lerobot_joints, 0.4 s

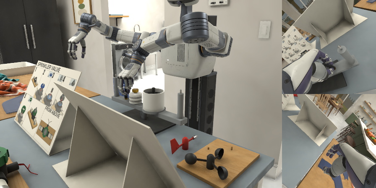R joints 124 78 -103 108 -90 72 -158, 520 -376 253, 0 0 -100, 98 17 0, 37, tips 15 21 124, 24 73 125, 7 73 125, -10 40 66, -22 39 59. L joints 107 16 -106 116 64 -84 111, 481 -11 110, 0 0 -100, -99 -12 0, 7, tips 17 -35 123, 24 -58 125, 6 -56 124, -9 -40 60, -21 -40 54. Torso joints 605. Camera 1124 820 417, -63 -72 -29, -74 67 -3
{"right_j1.pos": 124.0, "right_j2.pos": 77.5, "right_j3.pos": -103.5, "right_j4.pos": 108.3, "right_j5.pos": -90.4, "right_j6.pos": 71.9, "right_j7.pos": -158.1, "right_grip.pos": 39, "right_thumb_x.pos": 15.0, "right_thumb_y.pos": 20.6, "right_thumb_z.pos": 124.1, "right_index_x.pos": 23.6, "right_index_y.pos": 72.8, "right_index_z.pos": 125.4, "right_middle_x.pos": 6.7, "right_middle_y.pos": 73.2, "right_middle_z.pos": 125.2, "right_ring_x.pos": -9.6, "right_ring_y.pos": 40.3, "right_ring_z.pos": 65.6, "right_little_x.pos": -21.5, "right_little_y.pos": 39.4, "right_little_z.pos": 59.1, "left_j1.pos": 106.9, "left_j2.pos": 15.8, "left_j3.pos": -106.3, "left_j4.pos": 115.9, "left_j5.pos": 64.0, "left_j6.pos": -83.9, "left_j7.pos": 110.7, "left_grip.pos": 7, "left_thumb_x.pos": 16.8, "left_thumb_y.pos": -35.2, "left_thumb_z.pos": 123.5, "left_index_x.pos": 23.9, "left_index_y.pos": -57.8, "left_index_z.pos": 125.3, "left_middle_x.pos": 6.2, "left_middle_y.pos": -56.0, "left_middle_z.pos": 124.5, "left_ring_x.pos": -9.4, "left_ring_y.pos": -39.9, "left_ring_z.pos": 60.3, "left_little_x.pos": -20.8, "left_little_y.pos": -40.2, "left_little_z.pos": 54.2, "t1.pos": 604.8}

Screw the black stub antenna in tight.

{"right_j1.pos": 124.0, "right_j2.pos": 77.5, "right_j3.pos": -103.5, "right_j4.pos": 108.2, "right_j5.pos": -90.4, "right_j6.pos": 72.0, "right_j7.pos": -158.2, "right_grip.pos": 39, "right_thumb_x.pos": 14.4, "right_thumb_y.pos": 20.0, "right_thumb_z.pos": 124.2, "right_index_x.pos": 24.4, "right_index_y.pos": 73.5, "right_index_z.pos": 125.4, "right_middle_x.pos": 6.7, "right_middle_y.pos": 73.2, "right_middle_z.pos": 125.2, "right_ring_x.pos": -9.6, "right_ring_y.pos": 41.1, "right_ring_z.pos": 65.6, "right_little_x.pos": -21.3, "right_little_y.pos": 39.4, "right_little_z.pos": 59.1, "left_j1.pos": 107.5, "left_j2.pos": 22.8, "left_j3.pos": -107.7, "left_j4.pos": 119.2, "left_j5.pos": 60.4, "left_j6.pos": -68.7, "left_j7.pos": 90.3, "left_grip.pos": 0, "left_thumb_x.pos": 18.2, "left_thumb_y.pos": -55.7, "left_thumb_z.pos": 114.5, "left_index_x.pos": 21.1, "left_index_y.pos": -44.6, "left_index_z.pos": 120.3, "left_middle_x.pos": 5.1, "left_middle_y.pos": -46.7, "left_middle_z.pos": 120.4, "left_ring_x.pos": -10.4, "left_ring_y.pos": -40.9, "left_ring_z.pos": 57.4, "left_little_x.pos": -21.1, "left_little_y.pos": -41.0, "left_little_z.pos": 51.6, "t1.pos": 604.4}
